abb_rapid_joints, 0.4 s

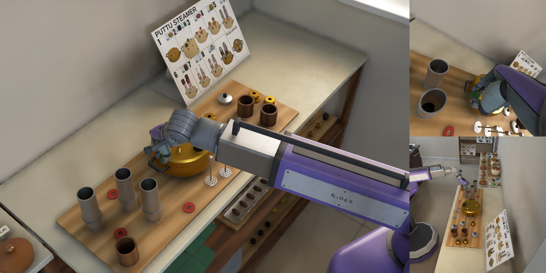R joints -38 94 110 -24 -65 43, 622 382 197, -1 0 -100, 100 0 -1, 12, tips 15 34 122, 23 60 122, 6 62 123, -8 29 64, -17 31 56. Torso joints 700. Base. Camera -201 689 1148, 62 -33 -71, -48 -88 -1
MoveAbsJ [-38.3,93.8,109.8,-23.8,-65.4,42.8], vmax, fine, tool0;
g_MoveTo 12.2;
Set_thumb [14.8,33.7,121.8];
Set_index [23.2,60.0,122.4];
Set_middle [5.9,61.7,122.7];
Set_ring [-7.7,29.0,64.4];
Set_little [-16.6,30.7,56.3];
Set_torso [700.1];
Set_base [0.0,0.0,0.0];

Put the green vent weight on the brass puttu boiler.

MoveAbsJ [-29.1,92.6,130.8,-19.5,-60.8,33.8], vmax, fine, tool0;
g_MoveTo 0.0;
Set_thumb [16.0,45.4,117.9];
Set_index [22.4,55.5,121.4];
Set_middle [5.7,55.0,120.0];
Set_ring [-8.3,29.4,63.2];
Set_little [-16.4,30.7,57.7];
Set_base [-0.1,0.2,0.0];
